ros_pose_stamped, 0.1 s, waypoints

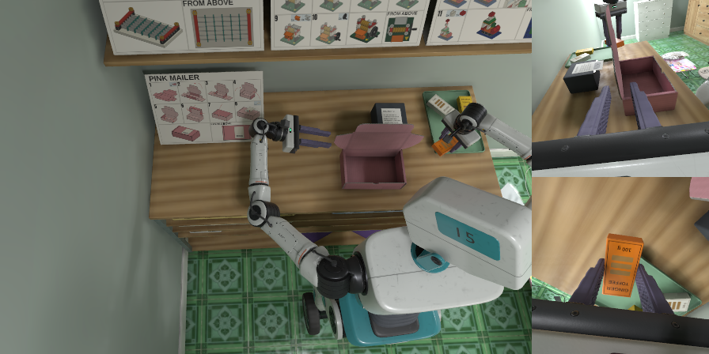R 502 -332 896, 8 -17 -98, 92 40 0, 51. L 547 137 954, -13 -94 -30, -99 14 0, 34. Base. Camera -40 438 2203, 35 -5 -93, -13 -99 0
right_pose: {position: {x: 0.5024, y: -0.3318, z: 0.8958}, orientation: {x: 0.546, y: 0.833, z: -0.048, w: 0.078}}
right_gripper: {position: 0.0512}
left_pose: {position: {x: 0.5469, y: 0.1366, z: 0.9541}, orientation: {x: 0.530, y: -0.609, z: 0.388, w: 0.445}}
left_gripper: {position: 0.0340}
base: {forward: 0.0000, left: 0.0000, turn_left: 0.000}

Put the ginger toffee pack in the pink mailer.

right_pose: {position: {x: 0.4594, y: -0.2670, z: 0.9052}, orientation: {x: 0.452, y: 0.888, z: -0.038, w: 0.078}}
right_gripper: {position: 0.0395}
left_pose: {position: {x: 0.5469, y: 0.1367, z: 0.9541}, orientation: {x: 0.530, y: -0.612, z: 0.388, w: 0.440}}
